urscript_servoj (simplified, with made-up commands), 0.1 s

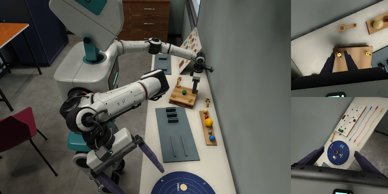R joints 109 -14 60 133 88 111 -51, 312 -465 403, 55 -15 -82, -78 -42 -45, 128. L joints 76 36 -88 42 -93 77 -6, 602 393 58, 1 1 -100, -22 -98 -1, 40. Torso joints 398. Base. Camera 351 -745 986, -6 74 -67, 100 8 -1
right: servoj([1.8958, -0.2390, 1.0508, 2.3259, 1.5285, 1.9435, -0.8862])
right: rq_move(0)
left: servoj([1.3323, 0.6232, -1.5374, 0.7384, -1.6307, 1.3470, -0.1016])
left: rq_move(176)
set_torso([0.398])
set_base([0.000, 0.000, 0.0000])

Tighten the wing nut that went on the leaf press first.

right: servoj([1.8955, -0.2384, 1.0515, 2.3270, 1.5290, 1.9434, -0.8875])
left: servoj([1.3391, 0.6295, -1.5371, 0.7475, -1.6309, 1.3544, -0.0984])
set_base([0.000, 0.000, 0.0001])
